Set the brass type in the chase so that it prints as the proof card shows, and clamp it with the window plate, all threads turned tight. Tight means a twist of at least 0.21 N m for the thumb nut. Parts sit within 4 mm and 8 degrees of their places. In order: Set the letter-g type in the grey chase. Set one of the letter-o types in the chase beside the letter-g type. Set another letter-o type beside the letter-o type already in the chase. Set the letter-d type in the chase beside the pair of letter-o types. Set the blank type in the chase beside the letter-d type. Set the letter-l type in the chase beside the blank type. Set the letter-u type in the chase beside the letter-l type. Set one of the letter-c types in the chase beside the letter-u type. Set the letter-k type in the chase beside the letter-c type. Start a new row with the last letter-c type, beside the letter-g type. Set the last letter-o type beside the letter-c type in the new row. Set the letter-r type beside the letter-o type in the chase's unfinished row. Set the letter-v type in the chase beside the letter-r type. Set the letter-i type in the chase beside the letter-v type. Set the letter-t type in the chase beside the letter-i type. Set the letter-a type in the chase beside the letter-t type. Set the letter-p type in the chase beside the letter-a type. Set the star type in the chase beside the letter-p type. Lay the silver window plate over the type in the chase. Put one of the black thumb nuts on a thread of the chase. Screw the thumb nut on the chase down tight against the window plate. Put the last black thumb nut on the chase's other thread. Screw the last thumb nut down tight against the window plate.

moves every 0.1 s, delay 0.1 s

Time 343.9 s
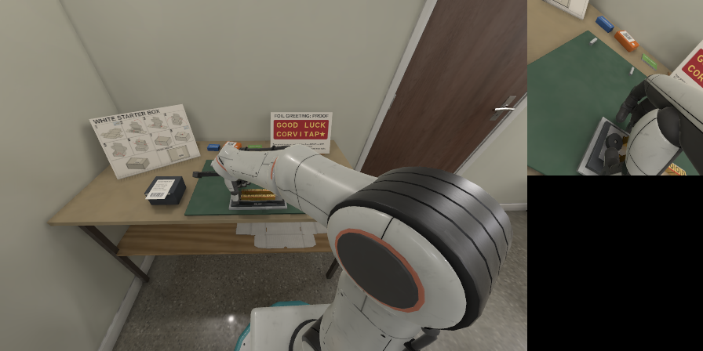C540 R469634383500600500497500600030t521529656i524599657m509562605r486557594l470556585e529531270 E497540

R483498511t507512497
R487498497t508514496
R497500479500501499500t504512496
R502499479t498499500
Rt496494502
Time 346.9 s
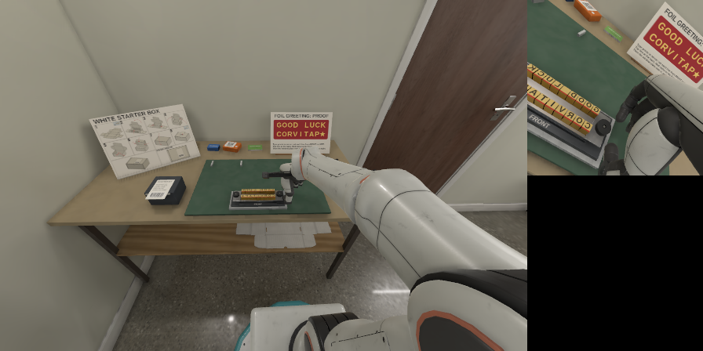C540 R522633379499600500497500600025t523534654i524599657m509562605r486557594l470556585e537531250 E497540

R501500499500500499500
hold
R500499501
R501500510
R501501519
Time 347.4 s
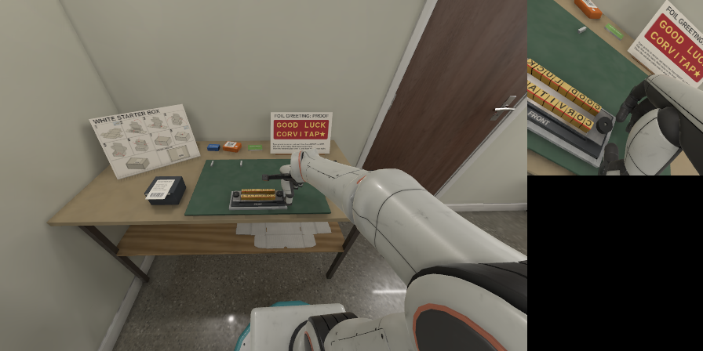C540 R522633380500600500497500600025t523534654i524599657m509562605r486557594l470556585e537531252 E497540

R501501520
R500500514
R493499501
R485499491
R481499490
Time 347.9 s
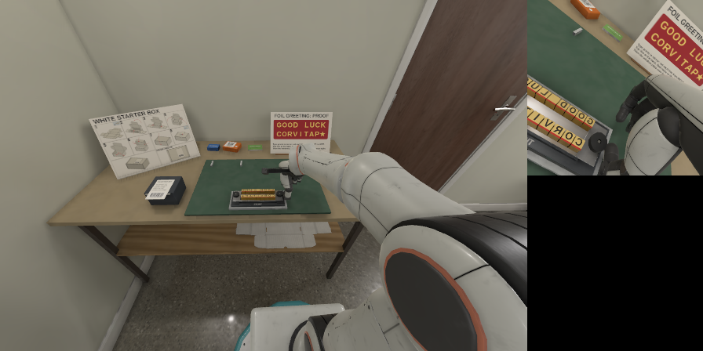C540 R521634386500600499497501600024t520535654i524599657m509562605r486557594l470556585e537530257 E497540

R479499493t506499501
R483500496t509498502
R488500497t517498502
Rt521498502
Rt524499501
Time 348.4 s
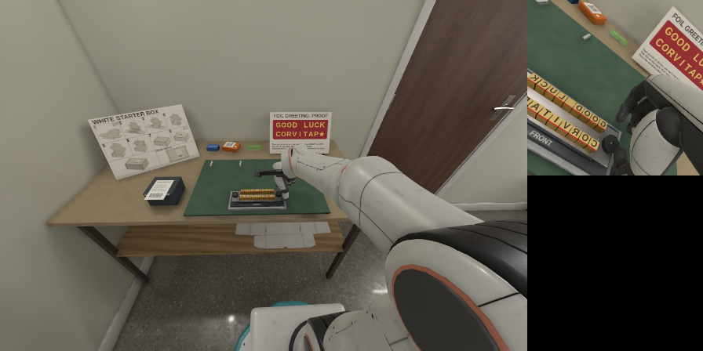C540 R515634385500600500495500600024t507535654i524599657m509562605r486557594l470556585e536530256 E497540

R492501494t527500501
R491501485t529500500
R490502477t530500500
R492501483t523502499
Rt506501500
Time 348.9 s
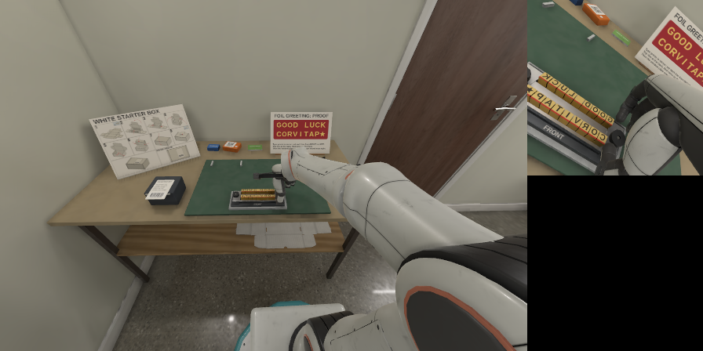C540 R514634379499600500496500600025t533534654i524599657m509562605r486557594l470556585e538531251 E497540

Rt492500501
R501500499t488500501
R502499499t490499500i499499499
R506497499
R511496499
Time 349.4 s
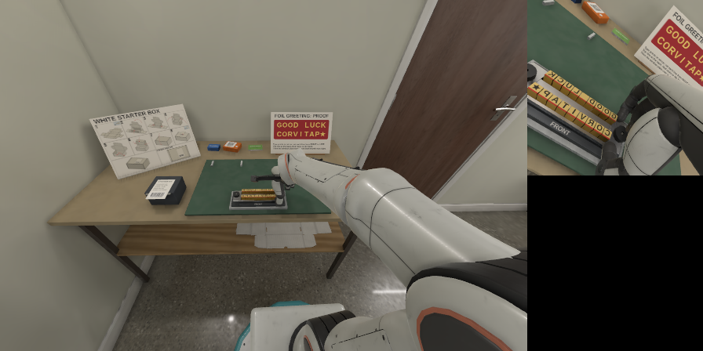C540 R514634379500600500497500600025t525534655i524599656m509562605r486557594l470556585e538531250 E497540

R514498500t499500500
R513500503
R508501511
R500502518
R491502514
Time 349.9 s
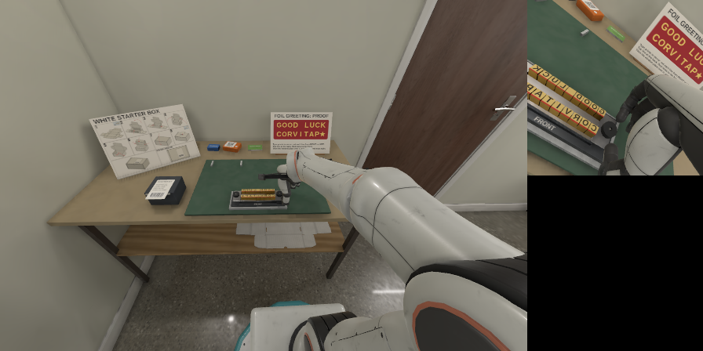C540 R519634382500600500497500600025t523534655i524599656m509562605r486557594l470556585e537530254 E497540

R485500506
R488499502t504504500
Rt508505499
Rt510506499
Rt512508498
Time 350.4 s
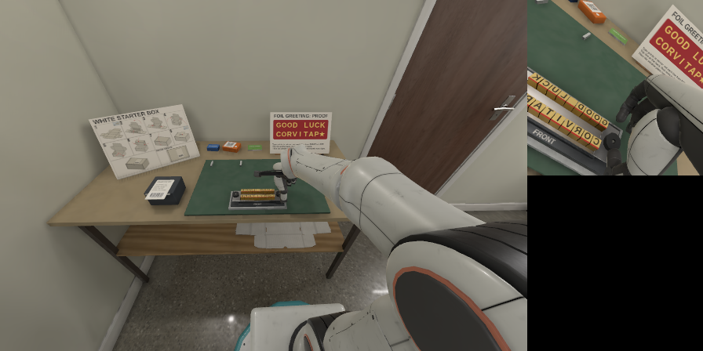C540 R516634384500600500496500600029t516530655i524599656m509562605r486557594l470556585e537530256 E497540

R496500501t513508498
R499499495t514509498
R502498490t514510497
R503495490t510510497
R503493492t503505499
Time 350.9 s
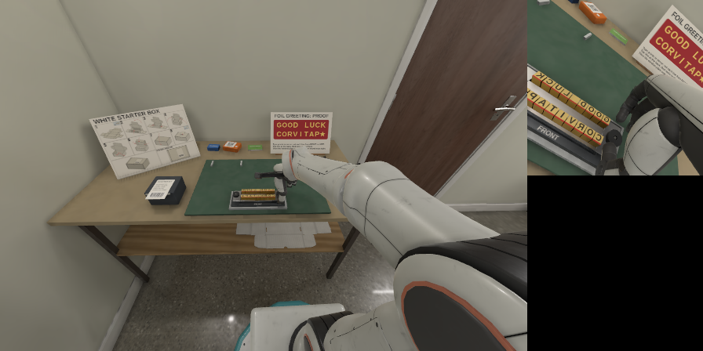C540 R517634381500600500497500600021t530538653i524599656m509562605r486557594l470556585e538531252 E497540

R502490495t495497501
R502486498t492495502
R502477500t493495501
R502470500t497495501i500502501
R507465498t496492509i498507509
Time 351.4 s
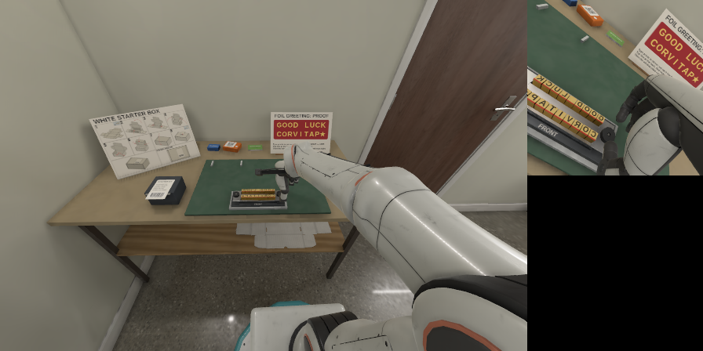C540 R517627380500600500497500600023t525536654i524599656m509562605r486557594l470556585e538531248 E497540

R514463496t495490516i498513519
R526465492t498486519i499511518
R537469489t502485513i500515511
R542474488t502484506i500513504
R541478489t501482502i500519501
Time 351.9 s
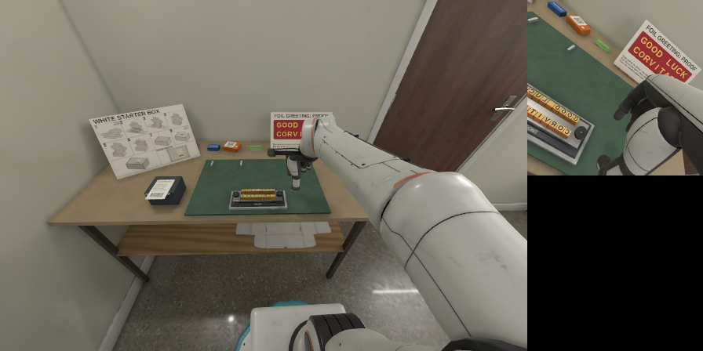C540 R530607376500600501497499600053t522516676i522618678m509562605r486557594l470556585e536533238 E497540

R534484491t503481500i500519500
R523489494t503480500i500518500
R512495497t498484499i500513499
R504498499t496490498i500508498
Rt497496499
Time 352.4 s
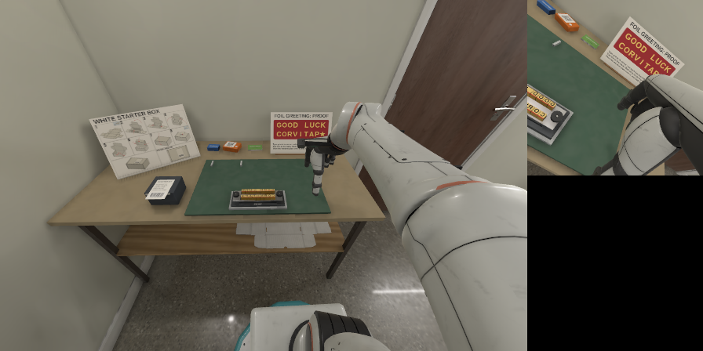C540 R543600372499600500497500600096t523486676i521645677m509562605r486557594l470556585e533533237 E497540

hold
hold
hold
R501501500
R500501501
hold
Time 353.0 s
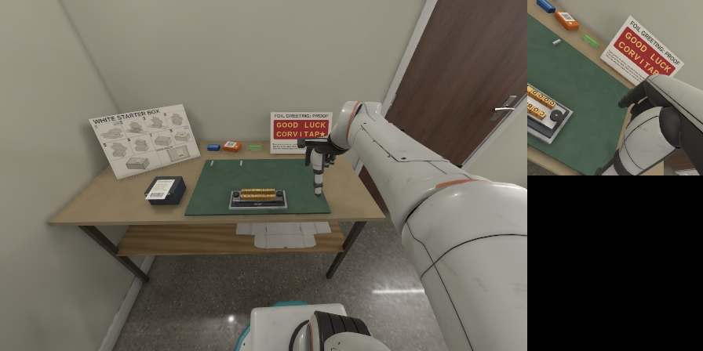C540 R543600373500600500497500600100t521484675i521649676m509562605r486557594l470556585e533533237 E497540

hold
hold
hold
hold
hold
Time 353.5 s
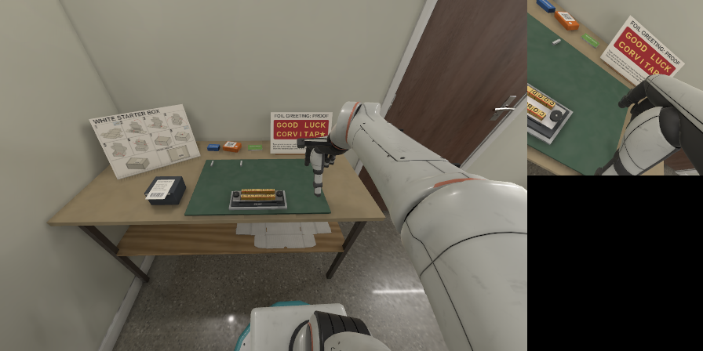C540 R543600373500600500497500600100t521484675i521649676m509562605r486557594l470556585e533533237 E497540

hold
hold
hold
hold
hold
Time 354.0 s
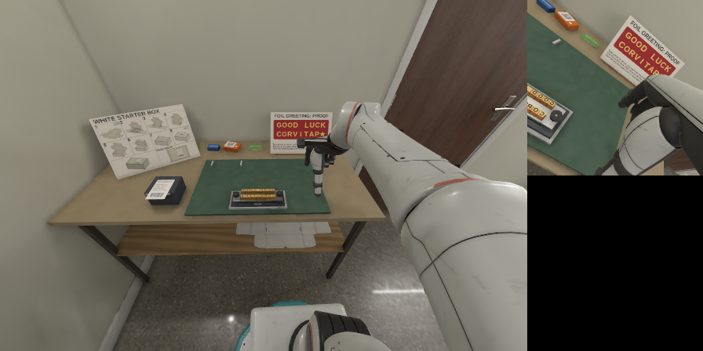C540 R543600373500600500497500600100t521484675i521649676m509562605r486557594l470556585e533533237 E497540

done
